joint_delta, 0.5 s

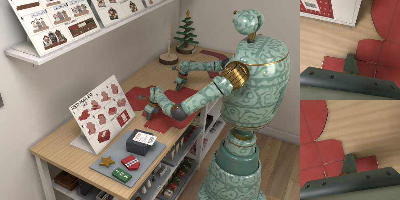R joints 42 24 -45 77 60 -94 63, 554 -209 14, 26 -1 -97, -1 -100 1, 0. L joints 50 30 -61 79 66 -86 68, 551 212 14, 27 0 -96, 1 -100 0, 0. Torso joints 358. Base. Camera -249 1543 1143, 43 -73 -54, -86 -51 1

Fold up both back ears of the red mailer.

R474517500550507485526500 L490524481550509494536500 T499 B500500500
